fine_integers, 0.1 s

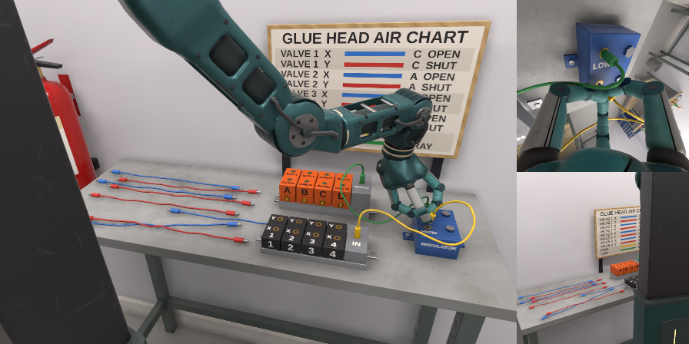R 492 -312 70, -4 -56 -83, -14 -82 56, 4, tips 0 -1 132, 12 7 138, -13 8 140. Base. Camera -194 -362 534, 72 50 -48, 54 -84 -5
49160,-31247,6975,25430,-1924,59,372,0,-136,13185,1198,692,13805,-1323,764,13970,0,0,0

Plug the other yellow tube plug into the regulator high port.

49271,-31134,7018,24772,-1091,-145,0,0,-128,13207,-114,-15,12806,223,-134,12789,0,0,-3
